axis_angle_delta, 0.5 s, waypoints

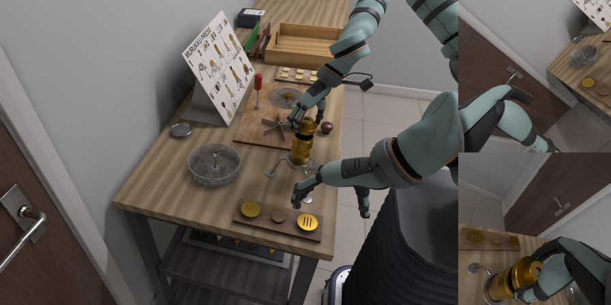R 439 -80 210, 0 0 -100, 74 67 -1, 53, tips 13 5 105, 17 71 105, 3 72 105. L 381 260 319, 0 0 -100, -100 0 0, 81, tips 13 10 103, 18 -89 104, 3 -90 105. Base. Camera 440 589 709, 22 -70 -68, -96 -28 -2

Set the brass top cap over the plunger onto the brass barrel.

right position: 0.0 0.0 -1.1; gripper: 3.8; thumb: 0.1 1.8 -0.1; index: 0.0 -1.0 -0.1; middle: 0.0 -0.7 -0.1
left position: 0.0 0.0 0.0
base: 0.0 0.0 0.0
